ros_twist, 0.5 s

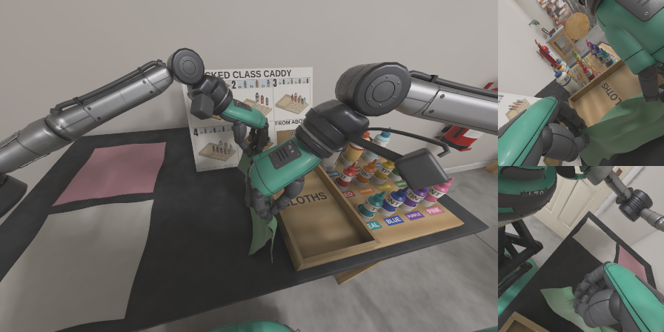R 335 -87 138, 1 -7 -100, -8 99 -7, 0, tips 15 44 122, 21 56 125, 4 54 124, -13 51 121, -28 53 109. L 500 -78 140, 0 -8 -100, -8 99 -8, 0, tips 16 -42 123, 20 -56 126, 4 -54 125, -12 -50 121, -28 -53 109. Base. Head -9 31. Camera 182 -14 401, 71 -13 -69, -15 -99 3

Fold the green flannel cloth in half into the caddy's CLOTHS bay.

right_twist: {linear: {x: 0.012, y: -0.139, z: -0.057}, angular: {x: -0.11, y: -0.02, z: 0.00}}
right_gripper: {position: 0.000}
right_thumb: {thumb_x: 0.000, thumb_y: 0.000, thumb_z: 0.000}
right_index: {index_x: 0.000, index_y: 0.000, index_z: 0.000}
right_middle: {middle_x: 0.000, middle_y: 0.000, middle_z: 0.000}
right_ring: {ring_x: 0.000, ring_y: 0.000, ring_z: 0.000}
right_little: {little_x: 0.000, little_y: 0.000, little_z: 0.000}
left_twist: {linear: {x: 0.010, y: -0.136, z: -0.058}, angular: {x: -0.11, y: -0.02, z: -0.01}}
left_gripper: {position: 0.000}
left_thumb: {thumb_x: 0.000, thumb_y: 0.000, thumb_z: 0.000}
left_index: {index_x: 0.000, index_y: 0.000, index_z: 0.000}
left_middle: {middle_x: 0.000, middle_y: 0.000, middle_z: 0.000}
left_ring: {ring_x: 0.000, ring_y: 0.000, ring_z: 0.000}
left_little: {little_x: 0.000, little_y: 0.000, little_z: 0.000}
cmd_vel: {linear: {x: 0.000, y: 0.000}, angular: {z: 0.000}}
head: {pan: 0.00, tilt: 0.00}
